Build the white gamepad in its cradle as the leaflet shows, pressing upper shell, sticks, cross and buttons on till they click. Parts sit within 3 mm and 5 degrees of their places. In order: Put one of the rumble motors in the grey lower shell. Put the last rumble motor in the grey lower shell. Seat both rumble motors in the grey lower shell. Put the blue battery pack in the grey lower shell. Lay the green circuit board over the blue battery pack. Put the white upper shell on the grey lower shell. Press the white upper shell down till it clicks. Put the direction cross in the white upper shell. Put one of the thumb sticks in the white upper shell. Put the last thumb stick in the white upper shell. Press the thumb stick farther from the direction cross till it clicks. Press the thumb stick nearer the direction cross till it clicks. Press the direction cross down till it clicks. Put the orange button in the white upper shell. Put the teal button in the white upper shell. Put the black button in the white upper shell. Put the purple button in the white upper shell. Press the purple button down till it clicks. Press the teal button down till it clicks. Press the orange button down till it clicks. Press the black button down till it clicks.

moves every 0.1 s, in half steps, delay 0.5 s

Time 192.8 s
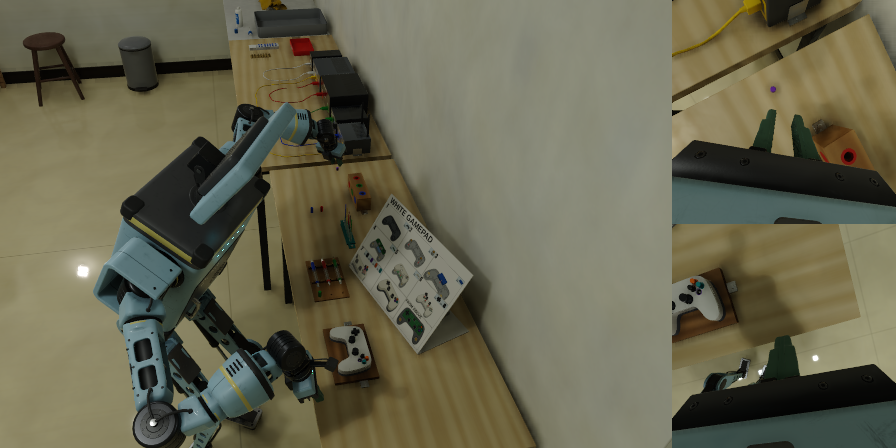C540 R496814452536593505513500401000e412779410 L505829738520590537588500453023e429752685

L500500500
hold
hold
hold
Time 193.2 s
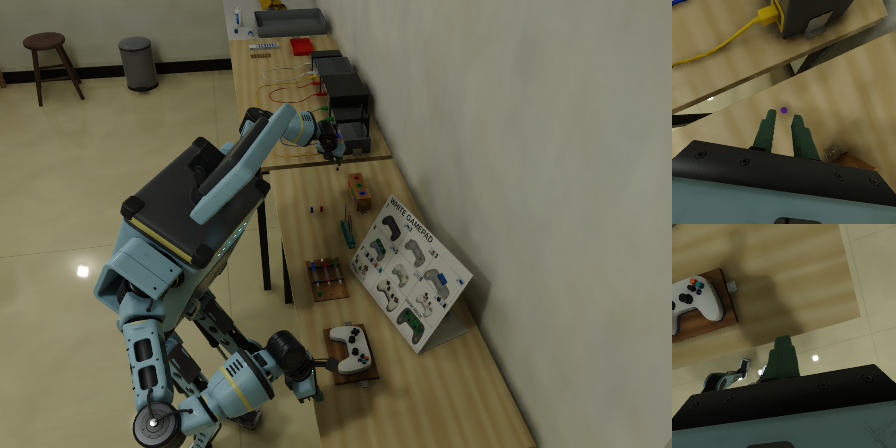C540 R496814452536593505513500401000e412779410 L504833744519591538590500456023e434754685

hold
L502506502
L504514506
L507524509
L509532511
L507528511
L503518508
hold
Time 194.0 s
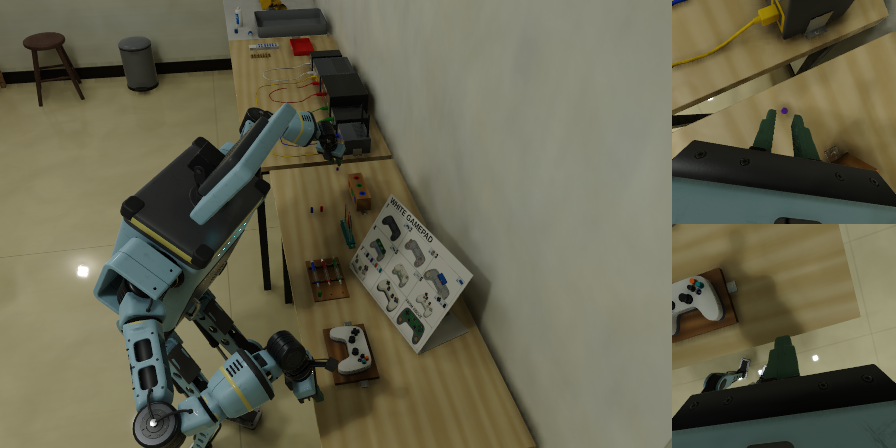C540 R496814452536593505513500401000e412779410 L505834745519590538590500456023e435755685

L500502500
hold
hold
hold
